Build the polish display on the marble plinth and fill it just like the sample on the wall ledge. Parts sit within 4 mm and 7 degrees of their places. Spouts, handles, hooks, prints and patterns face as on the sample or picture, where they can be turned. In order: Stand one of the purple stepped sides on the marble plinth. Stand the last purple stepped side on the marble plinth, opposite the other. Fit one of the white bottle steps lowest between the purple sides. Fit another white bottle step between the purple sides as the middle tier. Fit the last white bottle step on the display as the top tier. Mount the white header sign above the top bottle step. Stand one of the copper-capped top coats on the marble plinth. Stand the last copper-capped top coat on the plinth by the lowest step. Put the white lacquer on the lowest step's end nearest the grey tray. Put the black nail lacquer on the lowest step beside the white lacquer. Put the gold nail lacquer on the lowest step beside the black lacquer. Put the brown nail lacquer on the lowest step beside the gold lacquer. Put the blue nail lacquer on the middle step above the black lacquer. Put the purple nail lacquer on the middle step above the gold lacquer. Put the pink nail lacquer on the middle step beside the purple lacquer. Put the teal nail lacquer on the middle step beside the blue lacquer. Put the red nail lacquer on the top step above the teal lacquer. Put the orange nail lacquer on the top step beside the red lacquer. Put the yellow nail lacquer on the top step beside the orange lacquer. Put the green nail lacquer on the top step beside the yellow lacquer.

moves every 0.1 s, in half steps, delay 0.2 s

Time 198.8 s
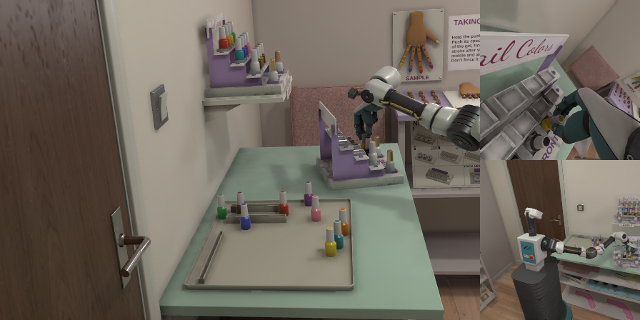C518 R591635720500600500469500595011t515533624i524559625m506558625r490543556l478541551e643608632

hold
Rt501506498i500497499m500498499
Rt500502500i500499500m500499500
Rt500499500i500501500m500501500
Rt500497500i499503500m500504500
Rt500495500i500506500m500507500
Rt500495500i500506500m500507500r500499502l500499501
R504496495t500498500m500504500r500498506l501498505
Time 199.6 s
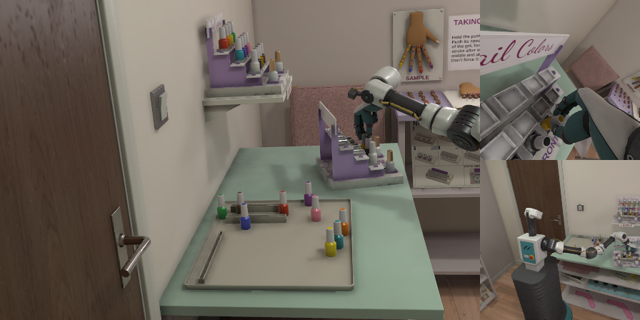C518 R591635720500600500469500595016t514530624i523561626m506561625r490543556l478541551e643608632

Ri500501500m500501500r500498504l500499504
R504492495t501501500r500499506l501499506
R501476493r500499505
R498458488l501499504
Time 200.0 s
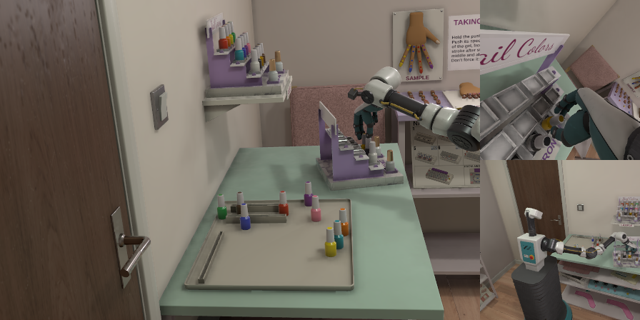C518 R591635720500600500469500595024t514527624i524566626m506566625r490541560l478540555e644608632

R486446469503498501500r500500502l500500502
R475444448503496501500
R463442425501494502500r500500501
R457438410501490502500
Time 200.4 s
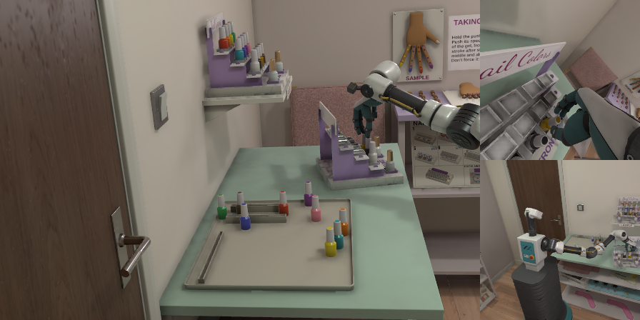C518 R589627717500600501468499595023t515528625i524566626m506566625r490540565l479539560e645607633

R458438403500486500500
R462434402500480500500
R467430402498474501500
R471430402500468500500
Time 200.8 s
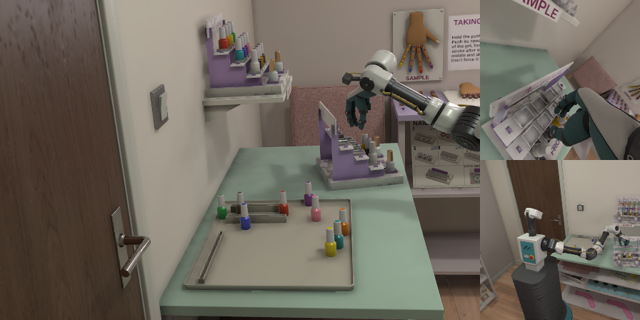C518 R581616700499600502461498592023t515528625i524566626m506566625r490540566l478539560e646609632

R475442405500466500500
R474462408500464500500
R470488409497466499500
R464514410497468499500
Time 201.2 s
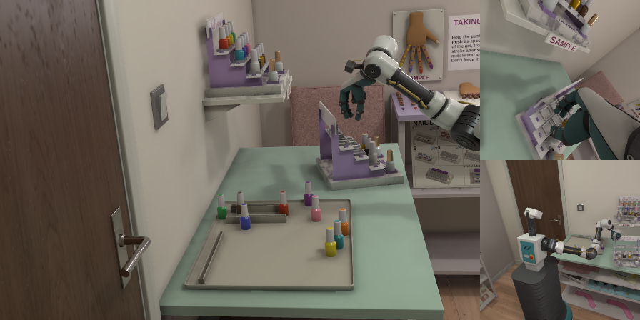C518 R575605681499600503443497582023t515528625i524566626m506566625r490540566l478539560e646608633

R459544413497474499500
R456564417497478499500
R457576428497484499500
R460574442498490501500
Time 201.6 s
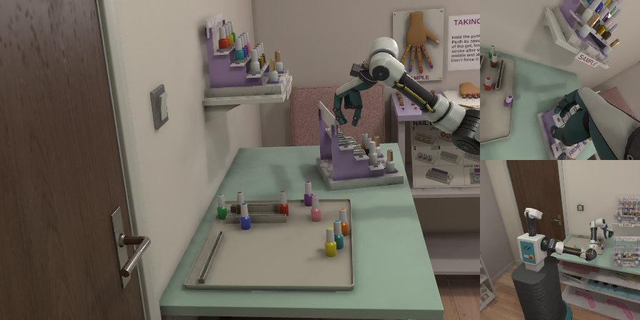C518 R567610664499600502428498569023t515528625i524566626m506566625r490540566l478539560e645615630

R468562456498494501500
R479544468
R489522483500498500500
hold
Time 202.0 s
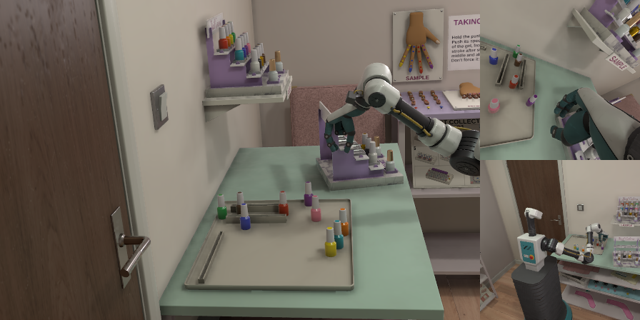C518 R560624654499600500423499564023t515528625i524566626m506566625r490540566l478539560e641625622

hold
hold
hold
hold
